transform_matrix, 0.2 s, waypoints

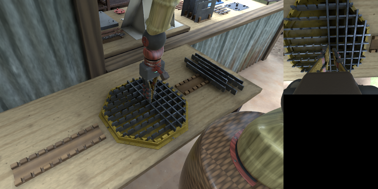R 506 26 78, 0 -1 -100, 9 -100 1, 13. Base. Camera 13 376 662, 61 -38 -69, -50 -86 3
matrix: 0.996 0.091 0.004 0.506 0.091 -0.996 -0.014 0.026 0.002 0.015 -1.000 0.078; gripper: 0.013
base: 0.000 0.000 0.000

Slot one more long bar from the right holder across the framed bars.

matrix: 0.996 0.091 0.001 0.502 0.091 -0.996 -0.015 -0.011 0.000 0.015 -1.000 0.103; gripper: 0.018
